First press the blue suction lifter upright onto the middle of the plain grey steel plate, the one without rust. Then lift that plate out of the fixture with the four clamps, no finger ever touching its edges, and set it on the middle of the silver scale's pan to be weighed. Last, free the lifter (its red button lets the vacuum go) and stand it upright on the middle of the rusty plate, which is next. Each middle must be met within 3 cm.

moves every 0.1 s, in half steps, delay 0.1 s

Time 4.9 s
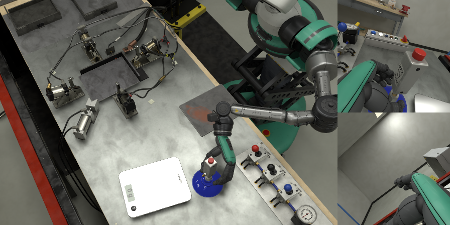C557 R500691503495511401402480502096t515488623i521606624m504606625r487607622l472604602e500764585 L525785373441560445432500573044t515482624i521424625m504424625r488423622l473421609e620755412

hold
Li500501500l500499500
Lt500495500i500505500m500505500r500505500l500504500
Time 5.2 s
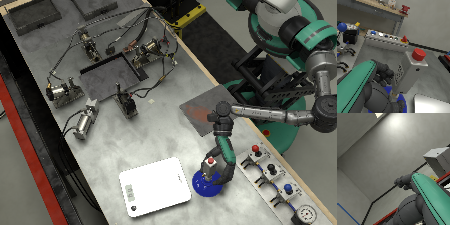C557 R500691503495511401402480502096t515488623i521606624m504606625r487607622l472604602e500764585 L525785373441560446432500573044t515483624i521424625m504424625r488423622l473421609e620755412

hold
Li500505500m500505500r500505500
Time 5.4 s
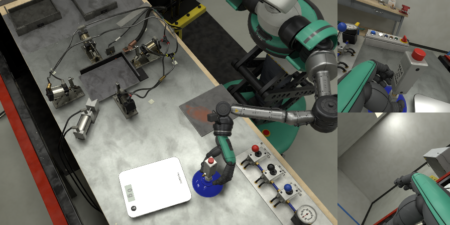C557 R500691503495511401402480502096t515488623i521606624m504606625r487607622l472604602e500764585 L525785373441560446432500573039t515481624i521427625m504426625r488425622l473423609e620755412

Lt500496500i500505500m500505500r500505500l500504500
Li500505500m500505500r500505500l500504500
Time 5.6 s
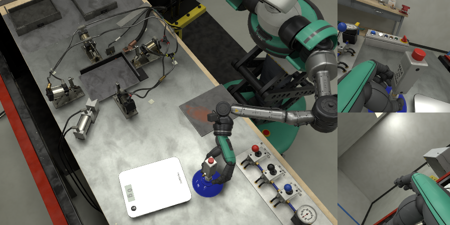C557 R500691503495511401402480502096t515488623i521606624m504606625r487607622l472604602e500764585 L525785373441560446432500573035t515478624i521429625m504428625r488428622l473425609e620755412

Lt500497500i500505500m500505500r500505500l500504500
Lt500496500i500505500m500505500r500505500l500504500
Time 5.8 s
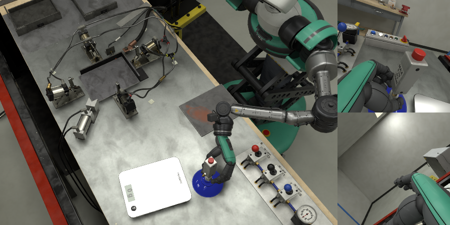C557 R500691503495511401402480502096t515488623i521606624m504606625r487607622l472604602e500764585 L525785373441560446432500573029t515476624i521433625m504432625r488432622l472428609e620755412

Li500505500m500505500r500505500l500505500
Lt500496500i500505500m500505500r500505500l500505500
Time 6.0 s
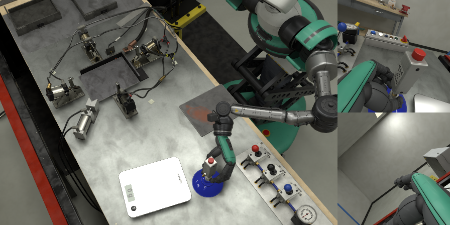C557 R500691503495511401402480502096t515488623i521606624m504606625r487607622l472604602e500764585 L525785373441560446432500573024t515474624i521436625m504435625r488435622l472430609e620755412

Lt500496500i500505500m500505500r500505500l500506500
Lt500496500i500505500m500505500r500505500l500506500
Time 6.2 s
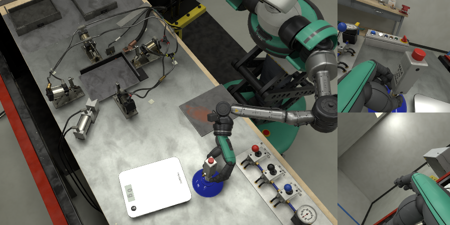C557 R500691503495511401402480502096t515488623i521606624m504606625r487607622l472604602e500764585 L525785373441560446432500573019t516472624i521439626m504438625r488438622l472433610e620755412

Lt499496500i500506500m499500500r500505500l500506500
Lt499498500i500506500m500499500r500505500l500506500
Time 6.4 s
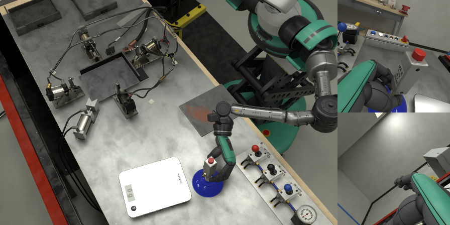C557 R500691503495511401402480502096t515488623i521606624m504606625r487607622l472604602e500764585 L525785373441560445432500573014t516470624i521442626m504440626r488441622l472437610e620755412

Lt500501500i500506500r500505500l500506500
Lt500497499i500502499m500502499r500505500l500506500
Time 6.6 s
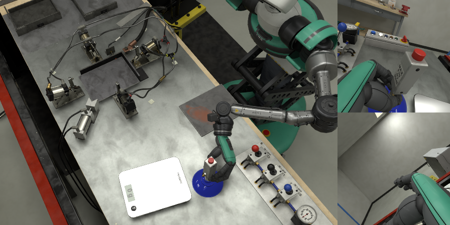C557 R500691503495511401402480502096t515488623i521606624m504606625r487607622l472604602e500764585 L525785373441560446432500573013t515470625i521444626m504439626r488443622l472440610e620755412

Lt501489497i500506497m500504499
Lt501480494i499509496m500506498
